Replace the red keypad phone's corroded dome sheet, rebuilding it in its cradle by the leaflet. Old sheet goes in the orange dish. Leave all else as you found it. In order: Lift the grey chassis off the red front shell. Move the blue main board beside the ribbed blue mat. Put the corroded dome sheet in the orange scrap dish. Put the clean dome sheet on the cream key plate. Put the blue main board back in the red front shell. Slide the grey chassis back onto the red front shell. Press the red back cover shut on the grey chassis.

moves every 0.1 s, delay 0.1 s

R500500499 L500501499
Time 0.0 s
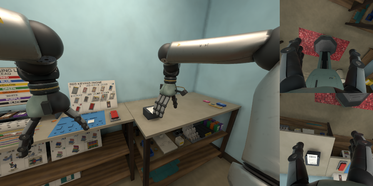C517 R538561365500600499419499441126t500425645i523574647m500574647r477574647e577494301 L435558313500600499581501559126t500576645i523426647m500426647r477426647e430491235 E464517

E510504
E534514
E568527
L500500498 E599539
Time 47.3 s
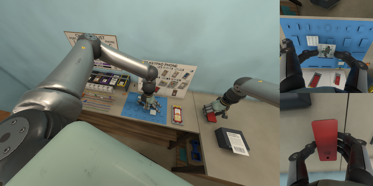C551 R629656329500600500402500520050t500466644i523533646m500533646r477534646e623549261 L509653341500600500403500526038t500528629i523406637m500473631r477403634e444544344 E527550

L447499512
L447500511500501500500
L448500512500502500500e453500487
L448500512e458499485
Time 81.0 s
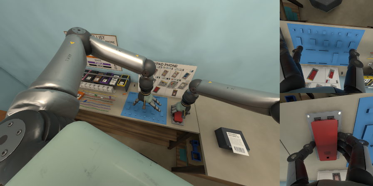C551 R573665333501600500402501521059t500461645i523537646m500537646r477538646e607557275 L509641334500600499402500521126t500576645i523397629m500426647r477398629e443540344 E527550

R500486498
R500487498
R501491499
hold
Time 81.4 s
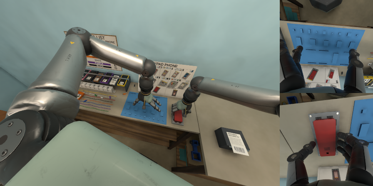C551 R573659333501600500402501521059t500460645i523537646m500537646r477538646e608554275 L509641334500600499402500521126t500576645i523397629m500426647r477398629e443540344 E527550

hold
Rt500502500i500499500m500499500r500499500
R500500498t500505500i500495500m500495500r500495500
Rt500509500i500492500m500492500r500492500
Rt500511500i500489500m500489500r500489500
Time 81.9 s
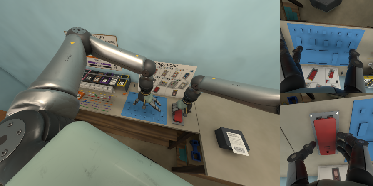C551 R573659333501600500402501521057t500462645i523536646m500536646r477536646e608553275 L509641334500600499402500521126t500576645i523397629m500426647r477398629e443540344 E527550

Rt500512500i500489500m500488500r500488500
Rt500507499i500497500m500497500r500497500
Rt500501500
Rt500501500i500498500m500499500r500499500
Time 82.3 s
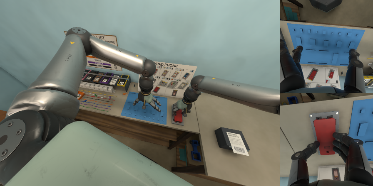C551 R573659333501600500402501521035t500474644i523526646m500526646r477526646e608553275 L509641334500600499402500521126t500576645i523397629m500426647r477398629e443540344 E527550

Rt500504500i500498500
Rt500516495i500492498m500491498r500491498
Rt500501500i500499500m500498500r500498500
Rt500503500i500498500m500498500r500498500
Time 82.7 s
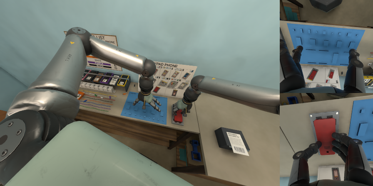C551 R573659333501600500402501521022t500481643i523522645m500521646r477521646e608553275 L509641334500600499402500521126t500576645i523397629m500426647r477398629e443540344 E527550

Rt500495502i500501501m500501501r500501501
R500503498i500500501
R500505498t500497501
R501506498
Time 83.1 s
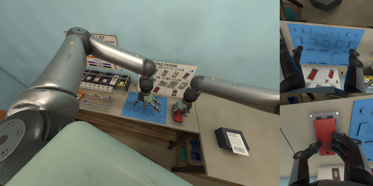C551 R573660333501600500402501521026t500478644i523522646m500522646r477522646e608553275 L509641334500600499402500521126t500576645i523397629m500426647r477398629e443540344 E527550

R501506498
R501508498
R501511498
R501513498
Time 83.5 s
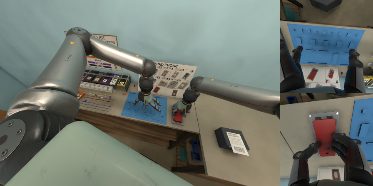C551 R573661333501600501402501521027t500477645i523522646m500521646r477522646e608555275 L509641335500600500402500521126t500576645i523397629m500426647r477398629e444540344 E527550

R502512498t500499501m500501501
R502506498r500501501
R502499498t500496501i500504501m500504501r500504501
R501491498t500492501i500508501m500509501r500508501
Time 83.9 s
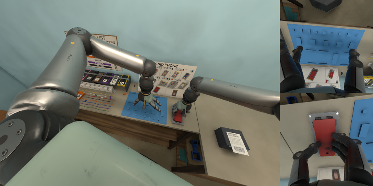C551 R574661333501600500402501521027t500477645i523522646m500521646r477522646e608555276 L510641335500600499402500521126t500576645i523397629m500426647r477398629e444540344 E527550

R500483498t500488500i500512500m500513500r500513500
R499479498t500489500i500511500m500511500r500511500e497487503
R499483498t500489500i500510500m500510500r500510500
R500490499t500489500i500510500m500509500r500509500
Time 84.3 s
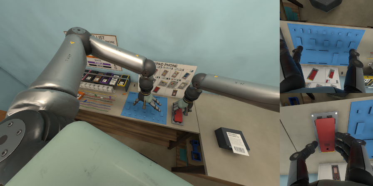C551 R573654333501600501402501521051t500466645i523534647m500534647r477534647e609551274 L509641334500600499402500521126t500576645i523397629m500426647r477398629e443540344 E527550

Rt500488500i500511500m500510500r500510500
Rt500488500i500511500m500511500r500511500
R501500498t500488500i500511500m500512500r500512500
Rt500488500i500511500m500512500r500512500
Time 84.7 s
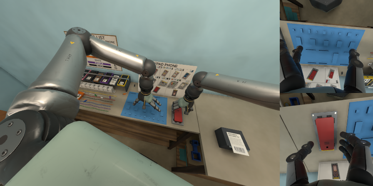C551 R573653333501600500402501521076t500453645i523546647m500546647r477546647e609549274 L509641334500600499402500521126t500576645i523397629m500426647r477398629e443540344 E527550

Rt500488499i500511499m500512499r500512499
Rt500487499i500512499m500511499r500511499
Rt500486500i500512500m500511500r500511500
Rt500490500i500512500m500511500r500511500
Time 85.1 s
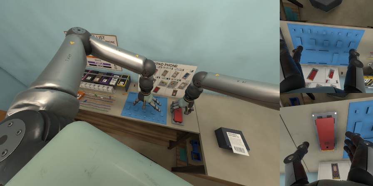C551 R573653333501600500402501521104t500439645i523561647m500561647r477561647e609549274 L509641334500600499402500521126t500576645i523397629m500426647r477398629e443540344 E527550

Rt500490500i500509500m500511500r500511500
Rt500494501i500507500
Rt500493500r500504500
Rm500501500
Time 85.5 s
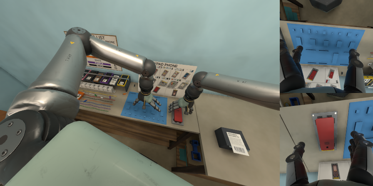C551 R573653333501600500402501521126t500427646i523573646m500573647r477573647e609549274 L509641334500600499402500521126t500576645i523397629m500426647r477398629e443540344 E527550

Rt500498499
R502495495
R505488491
R508479487
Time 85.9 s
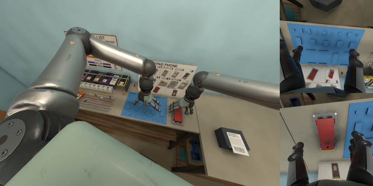C551 R574651332501600500402501521126t500425645i523574647m500574646r477574647e610549273 L509641334500600499402500521126t500576645i523397629m500426647r477398629e443540343 E527550

R511473482
R512469481
R512470481e510480487
R510474483e504474490
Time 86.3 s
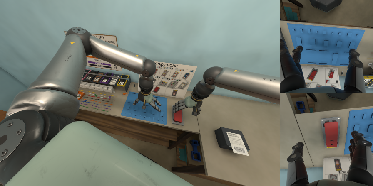C551 R578640325501600501402501521126t500424645i523574647m500574646r477574647e616542267 L509641334500600499402500521126t500576645i523397629m500426647r477398629e443540344 E527550

R507481487e501481494
R503490493e498493500
R502496497e496499504
R501500498e496501505
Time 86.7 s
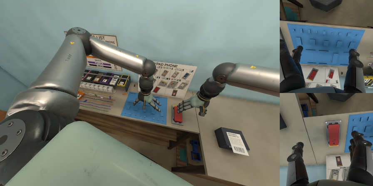C551 R581633321501600501402501521126t500424645i523574647m500574646r477574647e619534262 L509641334500600499402500521126t500576645i523397629m500426647r477398629e443540344 E527550

Re496501505
hold
hold
hold
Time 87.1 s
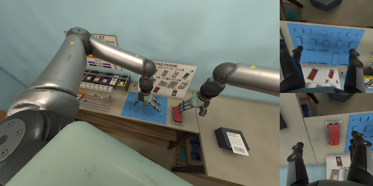C551 R581633321501600500402501521126t500424645i523574647m500574646r477574647e619534262 L509641334500600499402500521126t500576645i523397629m500426647r477398629e443540344 E527550

hold
hold
hold
hold
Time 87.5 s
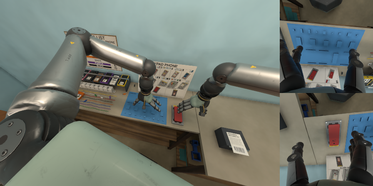C551 R581633321501600500402501521126t500424645i523574647m500574646r477574647e619534262 L509641334500600499402500521126t500576645i523397629m500426647r477398629e443540344 E527550

hold
hold
hold
hold
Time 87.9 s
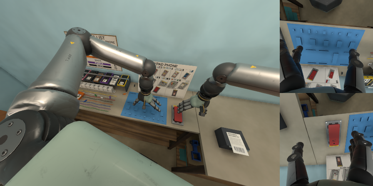C551 R581633321501600500402501521126t500424645i523574647m500574646r477574647e619534262 L509641334500600499402500521126t500576645i523397629m500426647r477398629e443540344 E527550

done
